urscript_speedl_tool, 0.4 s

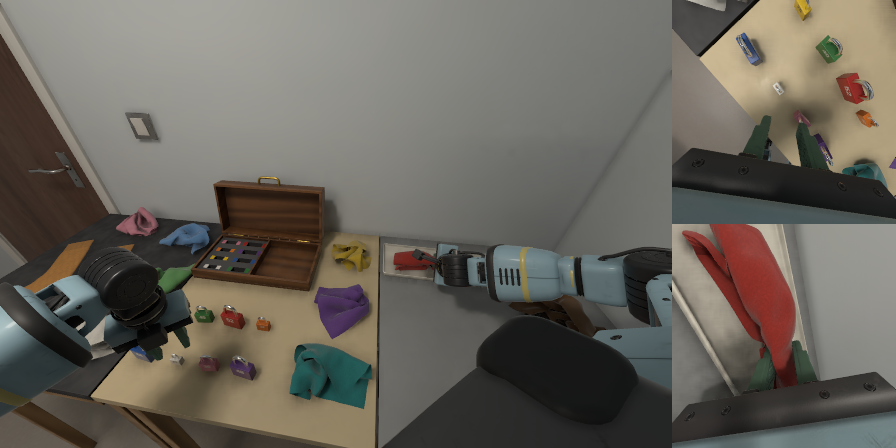R 322 549 592, 16 60 79, 12 -80 58, 24. L -320 473 268, -6 100 7, 85 1 52, 36. Base. Head -31 34. Camera 1401, 0 57 82, 100 0 0

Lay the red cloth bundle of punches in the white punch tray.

speedl(in_tool([0.000, 0.000, -0.002, -0.15, 0.00, 0.00]), a=5) # right
rq_move(223) # right
speedl(in_tool([0.000, 0.000, 0.000, 0.00, 0.00, 0.00]), a=5) # left
rq_move(171) # left
set_base([0.000, 0.000, 0.000])
set_head([0.00, 0.00])
